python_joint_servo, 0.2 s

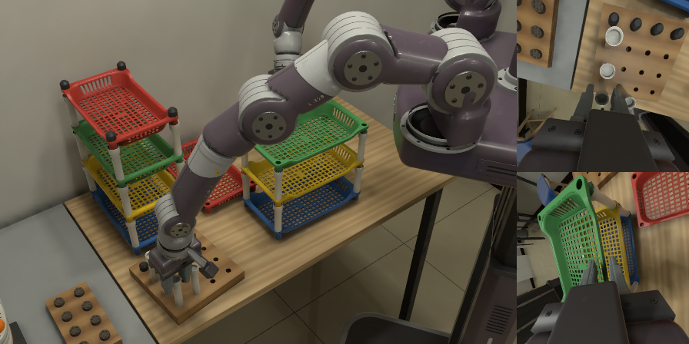R joints 6 47 47 64 47 49 -94, 424 -106 234, -18 57 -80, 69 -51 -51, 25. L joints 24 75 38 36 19 25 -69, 513 357 104, 16 -8 -98, -46 -89 0, 34. Torso joints 950. Base. Camera 67 1008 1037, 28 -71 -64, -94 -35 -2
right.servo_j([0.111, 0.825, 0.827, 1.115, 0.813, 0.851, -1.647])
right.gripper.move(0.025)
left.servo_j([0.421, 1.308, 0.665, 0.633, 0.338, 0.438, -1.204])
left.gripper.move(0.034)
torso.move(0.950)
base.move(0.000, 0.000, 0.000)

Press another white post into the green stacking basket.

right.servo_j([0.118, 0.816, 0.825, 1.121, 0.805, 0.856, -1.644])
left.servo_j([0.416, 1.352, 0.644, 0.609, 0.332, 0.433, -1.192])
left.gripper.move(0.000)
